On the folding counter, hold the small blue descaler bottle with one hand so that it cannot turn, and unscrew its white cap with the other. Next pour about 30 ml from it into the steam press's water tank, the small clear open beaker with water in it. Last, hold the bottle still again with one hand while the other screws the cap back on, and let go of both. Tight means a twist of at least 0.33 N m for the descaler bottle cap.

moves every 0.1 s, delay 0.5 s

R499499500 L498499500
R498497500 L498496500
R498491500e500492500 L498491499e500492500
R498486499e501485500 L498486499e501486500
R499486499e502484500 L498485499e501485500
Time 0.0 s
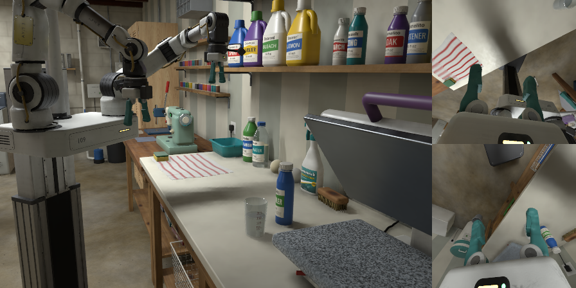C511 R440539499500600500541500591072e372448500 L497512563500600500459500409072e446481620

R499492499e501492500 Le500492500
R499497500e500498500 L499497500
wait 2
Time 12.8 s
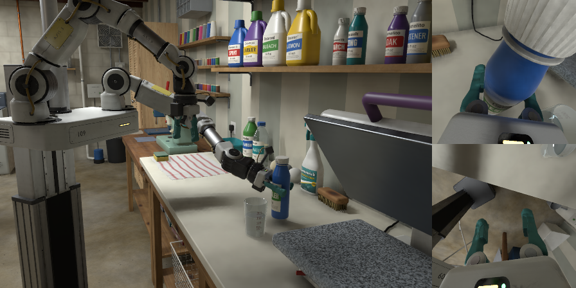C511 R475550499500600500579500439058e407457505 L552591504583534457454500411059e465538582

R499499500500513500500 L454499516499499500500
R498499499500513500500 L452499512499498500500
R498499499500514500500 L451498510
R498499499500514500500 L450498506e488509517
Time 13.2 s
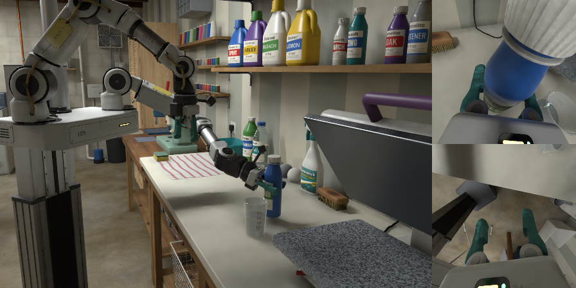C511 R475550499500600500570500429058e407457505 L542590509583535457454500411059e463539593

R499499500500514500500 L449499503500499499500e487511513
R499499500500513500500 L449499499500498499500e489512506
R498500500500513499500 L450499497e492512501
R498500499500514499500 L452499494e493513497
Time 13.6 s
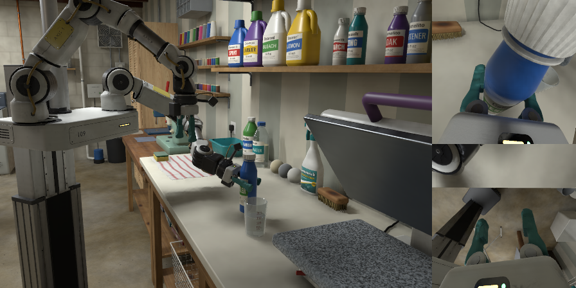C511 R475550499500600500555500417058e407457506 L523590514584535458456499410059e459541605

R498499499500514500500 L457500492500499500500
R499499500500513500500 L466505493
R499499500500513500500 L476509494
R499499499500511500500 L486510496
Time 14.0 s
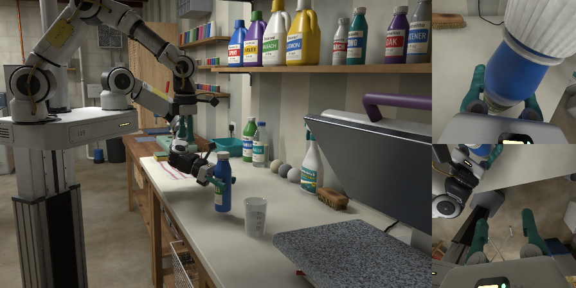C511 R475550500500600500538500408058e408457507 L503590515585534460457500410059e454546609

R498499500500508500500 L494508499
R498499500500505500500 L497504500
L498501500
R499499500
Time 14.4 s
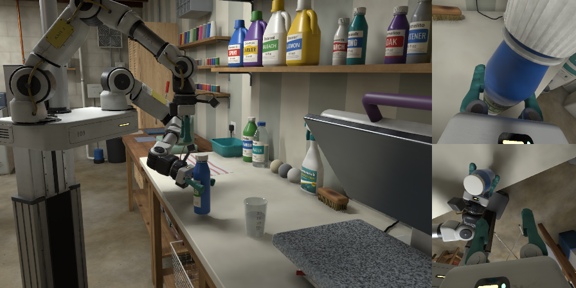C511 R475550500500600500519500402058e408458508 L489592512585534461458500409059e452550607

hold
hold
R500503504
R502508509
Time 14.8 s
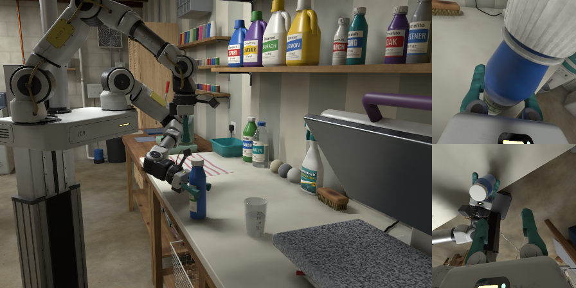C511 R475550499500600500511500401058e407458509 L488594512585534461458500409059e452551606

R506514515
R509519520
R510522523
R510523524
